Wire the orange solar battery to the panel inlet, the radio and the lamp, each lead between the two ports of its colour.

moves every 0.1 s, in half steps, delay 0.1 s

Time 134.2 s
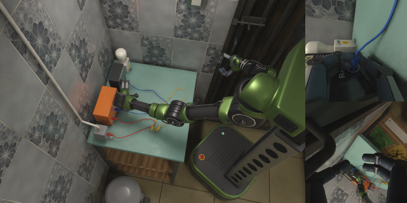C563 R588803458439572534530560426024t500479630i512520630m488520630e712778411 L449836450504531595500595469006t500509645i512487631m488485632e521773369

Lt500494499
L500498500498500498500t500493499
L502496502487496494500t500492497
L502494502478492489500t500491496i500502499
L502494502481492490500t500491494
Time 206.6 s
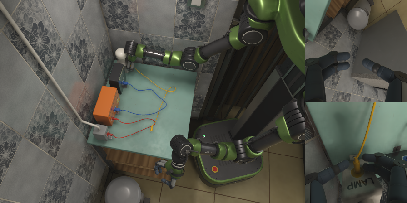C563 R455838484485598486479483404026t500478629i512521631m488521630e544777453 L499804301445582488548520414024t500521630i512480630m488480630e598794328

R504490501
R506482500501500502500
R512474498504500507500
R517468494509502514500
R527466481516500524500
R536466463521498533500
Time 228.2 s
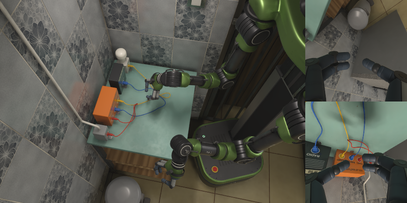C563 R484806414449584481541504409024t500479629i512520631m488520631e591797434 L499804301445582488548520414024t500521630i512480630m488480630e598794328

R542484495531474511500
R526494496523482505500
R512500498513490502500
hold
hold
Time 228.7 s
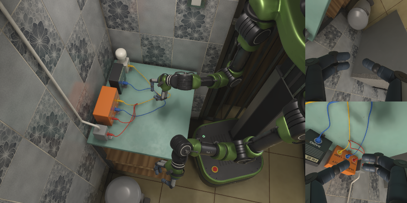C563 R492803413447584488554523419024t500479629i512520631m488520631e601798437 L499804301445582488548520414024t500521630i512480630m488480630e598794328

hold
hold
hold
hold
hold
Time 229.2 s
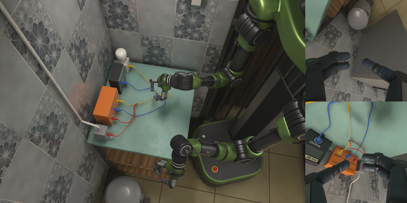C563 R492803413447584489554523419024t500479629i512520631m488520631e601798437 L499804301445582488548520414024t500521630i512480630m488480630e598794328

hold
hold
hold
hold
hold
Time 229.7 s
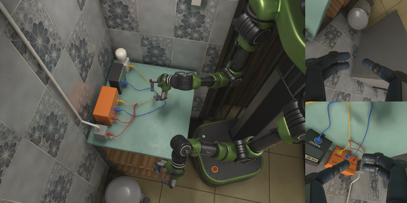C563 R492803413447584489554523419024t500479629i512520631m488520631e601798437 L499804301445582488548520414024t500521630i512480630m488480630e598794328

done
